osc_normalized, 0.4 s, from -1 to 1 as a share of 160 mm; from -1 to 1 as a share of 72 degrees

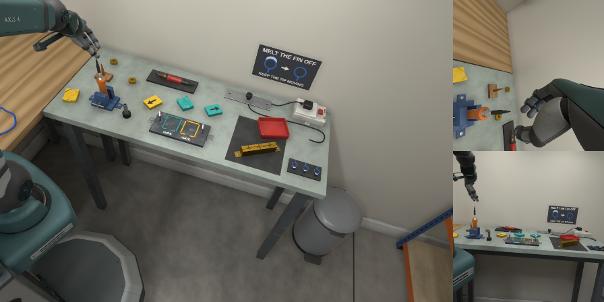R 489 214 240, 37 -22 -90, 55 83 3, 24, tips 15 28 124, 23 65 125, 6 67 125. Base. Camera 23 -530 860, 55 27 -79, 59 -79 14

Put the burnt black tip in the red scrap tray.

[0.006, 0.072, -0.214, -0.043, -0.056, 0.085, 0.45, 0.000, -0.028, 0.013, 0.000, 0.025, 0.008, 0.000, 0.010, 0.013, 0.000, 0.000, 0.000]
